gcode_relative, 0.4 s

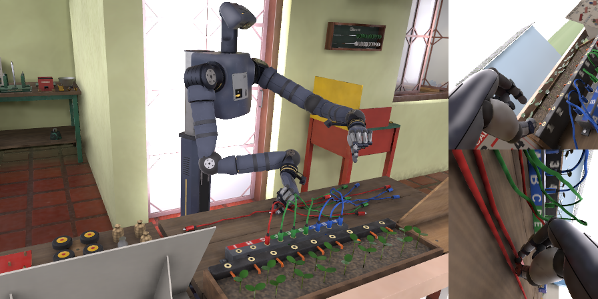R 473 -294 12, -30 -66 -69, 87 -49 9, 1, tips 9 35 125, 16 57 127, 6 44 71, -10 40 63, -21 39 57. L 672 -136 217, 31 -57 -76, -18 76 -63, 15, tips 15 -26 124, 15 -68 125, 7 -44 74, -10 -40 66, -22 -39 60. Base. Camera 919 -1349 611, -51 80 -32, 83 55 4

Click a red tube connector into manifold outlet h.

T1 G91 G1 X-0.4 Y0.2 Z4.2 A0.0 B0.0 C0.0 S0.0
T1 M100 (thumb) -0.5 -5.6 2.0
T1 M100 (index) -0.9 6.3 2.5
T1 M100 (middle) 0.1 0.1 -1.6
T1 M100 (ring) 0.2 -0.1 -1.3
T1 M100 (little) -0.5 0.2 -1.1
T2 G91 G1 X0.0 Y0.0 Z0.0 A0.0 B0.0 C0.0 S15.5
